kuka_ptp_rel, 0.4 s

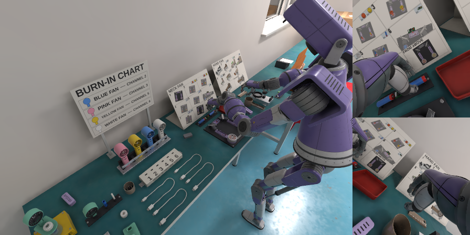R joints 34 65 -55 119 -13 -48 80, 467 -263 118, 41 -6 -91, 91 7 40, 28, tips 15 25 125, 24 68 125, 6 68 125, -10 40 67. L joints 46 3 -40 73 -5 -62 44, 568 3 44, 8 -3 -100, -100 -1 -8, 28, tips 15 -25 124, 23 -68 126, 6 -69 125, -10 -40 66. Torso joints 498. Base. Camera -23 918 899, 56 -51 -65, -70 -71 -5

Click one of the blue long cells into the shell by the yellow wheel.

R: GRIP(27.8)
L: PTP_REL {A1 1.92, A2 -1.93, A3 0.03, A4 -6.77, A5 1.03, A6 1.01, A7 -1.07}
L: GRIP(28.3)
